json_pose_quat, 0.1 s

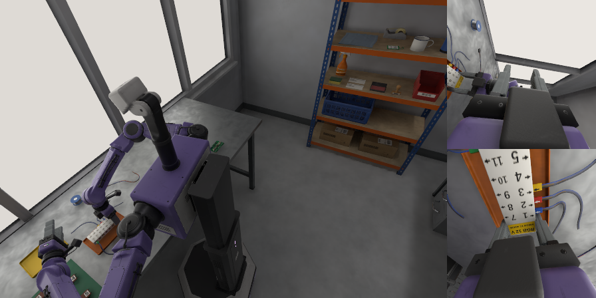R 429 130 42, 1 0 -100, 98 -21 1, 55. L 452 309 272, 75 -67 0, 0 0 100, 45. Base. Camera -405 478 1074, 31 -65 -69, -93 -34 -10
{"right": {"position": [0.429, 0.130, 0.042], "rotation": [0.003, 0.779, 0.628, 0.003], "gripper": 0.055}, "left": {"position": [0.452, 0.309, 0.272], "rotation": [0.646, 0.644, 0.290, 0.288], "gripper": 0.045}, "base": [0.000, 0.000, 0.000]}

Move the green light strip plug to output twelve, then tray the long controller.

{"right": {"position": [0.429, 0.130, 0.040], "rotation": [0.002, 0.779, 0.628, 0.004], "gripper": 0.045}}
